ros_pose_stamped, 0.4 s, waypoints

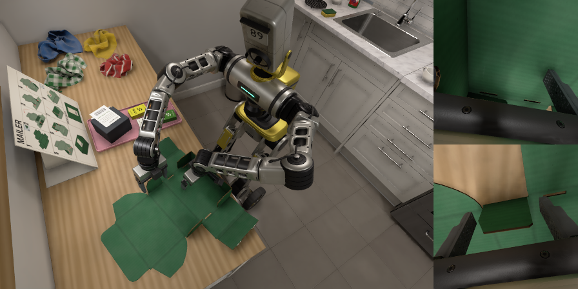R 577 -4 45, 6 7 -100, -100 -6 -6, 86. L 437 71 17, 0 -24 -97, 100 6 -1, 110. Base. Camera 700 410 864, -43 -39 -81, -75 66 7
right_pose: {position: {x: 0.5772, y: -0.0036, z: 0.0453}, orientation: {x: -0.727, y: 0.685, z: 0.002, w: 0.046}}
right_gripper: {position: 0.0857}
left_pose: {position: {x: 0.4373, y: 0.0707, z: 0.0174}, orientation: {x: 0.681, y: 0.722, z: -0.089, w: 0.085}}
left_gripper: {position: 0.1097}
base: {forward: 0.0000, left: 0.0000, turn_left: 0.000}

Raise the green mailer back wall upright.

right_pose: {position: {x: 0.5577, y: -0.0048, z: 0.0498}, orientation: {x: -0.727, y: 0.686, z: 0.008, w: 0.042}}
left_pose: {position: {x: 0.4367, y: 0.0710, z: 0.0086}, orientation: {x: 0.680, y: 0.722, z: -0.101, w: 0.073}}
left_gripper: {position: 0.1100}
base: {forward: -0.0001, left: 0.0000, turn_left: 0.000}
